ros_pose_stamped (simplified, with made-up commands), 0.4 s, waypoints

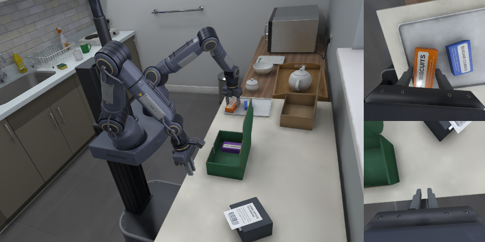R 405 -240 136, 17 0 -99, 0 -100 0, 15. L 409 461 27, 0 0 -100, 98 -21 0, 58. Base. Camera 764 -940 899, -38 74 -55, 92 37 -14
right_pose: {position: {x: 0.4048, y: -0.2401, z: 0.1359}, orientation: {x: 0.996, y: 0.000, z: 0.086, w: 0.001}}
right_gripper: {position: 0.0155}
left_pose: {position: {x: 0.4088, y: 0.4610, z: 0.0274}, orientation: {x: 0.779, y: 0.628, z: -0.001, w: 0.000}}
left_gripper: {position: 0.0583}
base: {forward: 0.0000, left: 0.0000, turn_left: 0.000}

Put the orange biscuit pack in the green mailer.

right_pose: {position: {x: 0.4048, y: -0.2402, z: 0.1359}, orientation: {x: 0.996, y: 0.000, z: 0.086, w: 0.000}}
left_pose: {position: {x: 0.4090, y: 0.4609, z: 0.0275}, orientation: {x: 0.779, y: 0.627, z: -0.001, w: 0.000}}
left_gripper: {position: 0.0513}
base: {forward: 0.0000, left: 0.0001, turn_left: 0.000}
